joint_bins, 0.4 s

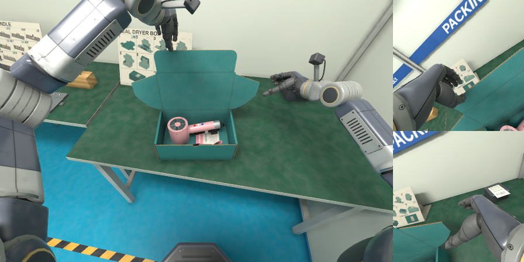R joints 62 68 -74 81 71 -39 61, 661 -280 237, 41 71 -57, 87 -50 -1, 96, tips 15 -11 123, 21 104 125, 4 106 126, -12 107 122, -27 101 104. L joints 22 97 -64 74 52 -76 41, 667 76 394, 30 -3 -95, -95 13 -30, 27, tips 15 -26 125, 21 -68 125, 4 -68 125, -13 -69 121, -27 -71 109. Torso joints 537. Base. Head 0 50. Camera 111 -1 634, 64 0 -77, 0 -100 0

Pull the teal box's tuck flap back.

128 127 128 128 128 129 127 179 128 140 128 128 118 129 128 115 128 128 115 128 128 113 132 136 114 118 146 116 138 142 28 128 123 128 128 133 128 128 134 128 128 133 128 128 133 128 129 128 128 128 128 128
